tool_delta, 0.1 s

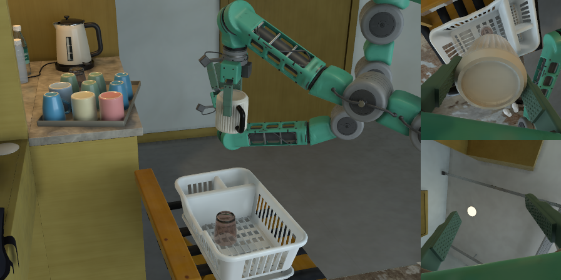R 12 497 1689, -24 -89 38, -25 -33 -91, 104. L 60 509 1344, -2 100 8, 30 -7 95, 87. Base. Camera 1544, 0 42 91, 100 0 0

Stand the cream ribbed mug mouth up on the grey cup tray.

R487522499488489494500 L512539460498502499483 B500500500
